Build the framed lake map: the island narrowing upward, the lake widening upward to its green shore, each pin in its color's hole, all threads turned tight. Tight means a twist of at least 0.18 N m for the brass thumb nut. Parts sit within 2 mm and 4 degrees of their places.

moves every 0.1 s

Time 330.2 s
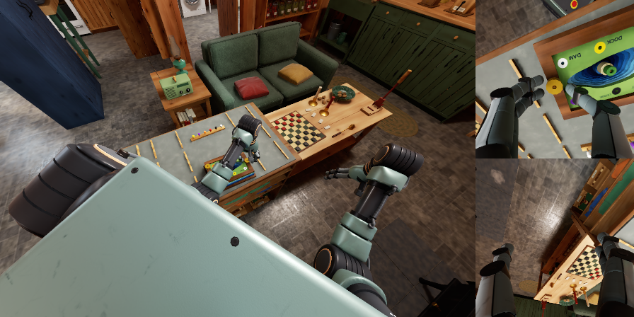C558 R603646307508599513415500552126t500425646i512574647m488574647e560621238 L507669349501600500400500491034t500526646i512475647m488476647e466626283 E532558

hold
L500499499
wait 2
L499499499
Lt500496500i500505500m500505500
Lt500495500i500506500m500506500
L499499499t500495500i500506500
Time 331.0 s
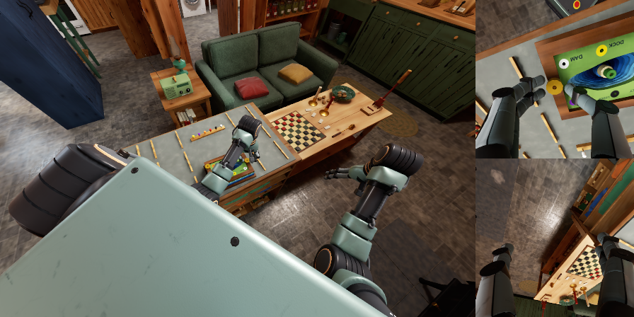C558 R603646307508599513415500552126t500425646i512574647m488574647e560621238 L507669349500600500401501489028t500523646i512478647m488479647e466626282 E532558

Lt500495500i500506500m500506500
Lt500495500i500506500m500506500
Lt500495500i500506500m500506500
Lt500500499i500501500m500506500
Lt500491497i500508497m500507497
Lt500482492i500515493m500513494
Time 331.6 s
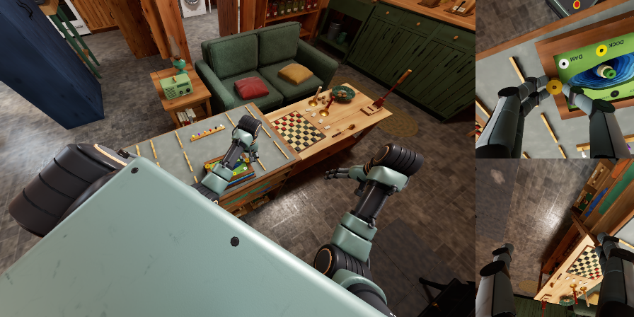C558 R603646307508599513415500552126t500425646i512574647m488574647e560621238 L507668349501600500401501489017t500519646i512484647m488486647e466626282 E532558

Lt500481492i500516494m500513494
L499499499500502500500t500483493i500514495m500512495
L499499499500513500500m500511495
L499499499500522500500
L499499499500518500500t500481492i500516494m500513495
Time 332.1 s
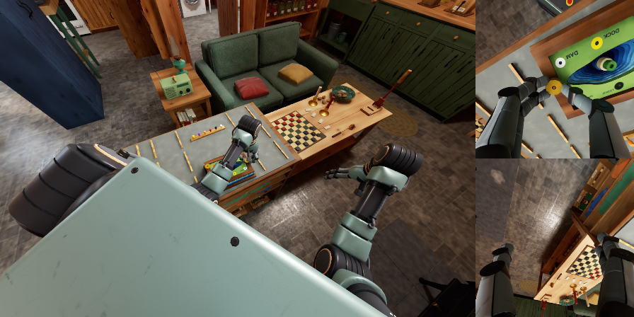C558 R603646307508599513415500552126t500425646i512574647m488574647e560621238 L507669349501600500400501508016t500518645i512483647m488487646e466626282 E532558

L499499499500508500500t500479490i500518492m500515494
Lt500477489i500521491m500516493
Lm500515493
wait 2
L499499498500505500500
L499499498500508500500
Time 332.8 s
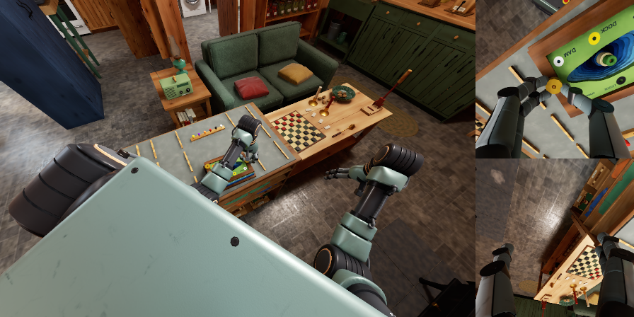C559 R603646307508599513415500552126t500425646i512574647m488574647e560621237 L507669349501600500401501513015t500517645i512483647m488488646e466626282 E532558

L499499497500507501500
hold
L499499497i500523490m500513494
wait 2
L499499499
L499499499500500500500
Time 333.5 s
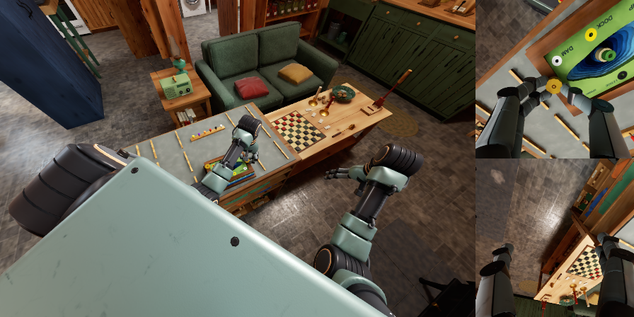C559 R603646307508599513415500552126t500425646i512574647m488574647e560621237 L507669349500600500402500519014t500517645i512483647m488488646e466626282 E532558

hold
hold
L499499499
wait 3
Lt500484494i500517494m500509497
Lt500495498i500505498m500503499
Lt500501500i500499500m500499500
Lt500502500i500498500m500498500
Lt500503500i500497500m500497500
Lt500504500i500496500m500495500
Lt500507500i500494499m500489500
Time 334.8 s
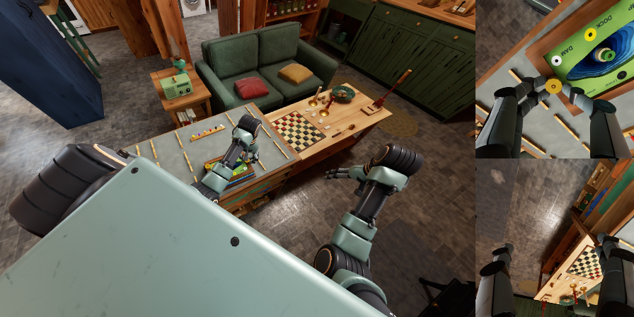C558 R603646307508599513415500552126t500425646i512574647m488574647e560621238 L507669349500600500402500519022t500520645i512479647m488485646e466626283 E532558

Lt500505500i500494499m500489500
Lm500493500
Li500499500m500498500
L500499499500496500500i500501500
L500499498500481500500i500502500
